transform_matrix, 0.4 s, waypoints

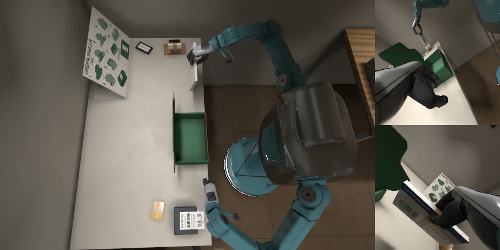R 507 -400 255, 25 1 -97, 97 3 25, 7, tips 15 36 124, 21 59 125, 4 59 125. L 460 203 128, 3 -16 -99, -17 97 -16, 33, tips 15 -22 124, 21 -71 126, 4 -71 125. Base. Camera 590 247 1218, -4 -32 -95, -100 3 3
right matrix: -0.029 0.967 0.253 0.507 1.000 0.027 0.011 -0.400 0.004 0.254 -0.967 0.255; gripper: 0.007; thumb: 0.015 0.036 0.124; index: 0.021 0.059 0.125; middle: 0.004 0.059 0.125
left matrix: -0.985 -0.172 0.031 0.460 -0.175 0.972 -0.156 0.203 -0.003 -0.159 -0.987 0.128; gripper: 0.033; thumb: 0.015 -0.022 0.124; index: 0.021 -0.071 0.126; middle: 0.004 -0.071 0.125
base: 0.000 0.000 0.000

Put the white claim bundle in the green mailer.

right matrix: -0.448 0.826 0.344 0.540 0.894 0.407 0.188 -0.337 0.016 0.391 -0.920 0.319; gripper: 0.000; thumb: 0.016 0.057 0.115; index: 0.020 0.045 0.119; middle: 0.004 0.050 0.121
left matrix: -0.985 -0.172 0.030 0.460 -0.174 0.972 -0.156 0.203 -0.002 -0.159 -0.987 0.128; thumb: 0.015 -0.023 0.124; index: 0.021 -0.071 0.125
